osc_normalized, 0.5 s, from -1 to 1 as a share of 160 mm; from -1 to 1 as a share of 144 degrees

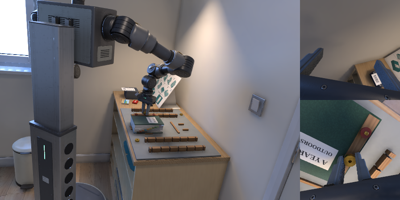R 370 -286 93, 0 0 -100, 14 99 0, 23. L 584 342 435, 85 20 -49, 24 -97 2, 110. Base. Camera -857 -837 652, 87 37 -33, 43 -89 12

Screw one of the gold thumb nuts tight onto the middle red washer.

[0.000, 0.000, 0.000, 0.000, 0.000, 0.024, 0.31, 0.000, 0.000, 0.000, 0.000, 0.000, 0.000, -1.00, 0.000, 0.000, 0.000]
